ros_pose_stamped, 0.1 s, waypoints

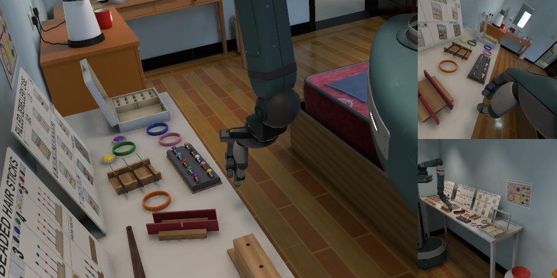R 400 -297 82, 23 12 -97, 44 -90 0, 20, tips 15 29 124, 21 64 126, 4 64 126. Base. Camera 183 485 615, 28 -84 -47, -96 -24 -14
pose: {position: {x: 0.4000, y: -0.2969, z: 0.0825}, orientation: {x: -0.966, y: -0.224, z: -0.128, w: 0.032}}
gripper: {position: 0.0198}
thumb: {thumb_x: 0.0147, thumb_y: 0.0293, thumb_z: 0.1241}
index: {index_x: 0.0208, index_y: 0.0642, index_z: 0.1256}
middle: {middle_x: 0.0040, middle_y: 0.0640, middle_z: 0.1255}
base: {forward: 0.0000, left: 0.0000, turn_left: 0.000}

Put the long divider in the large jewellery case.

pose: {position: {x: 0.4004, y: -0.2976, z: 0.0827}, orientation: {x: -0.966, y: -0.225, z: -0.124, w: 0.032}}
gripper: {position: 0.0199}
thumb: {thumb_x: 0.0146, thumb_y: 0.0291, thumb_z: 0.1242}
index: {index_x: 0.0208, index_y: 0.0644, index_z: 0.1256}
middle: {middle_x: 0.0040, middle_y: 0.0642, middle_z: 0.1256}
base: {forward: 0.0089, left: 0.0004, turn_left: 0.086}
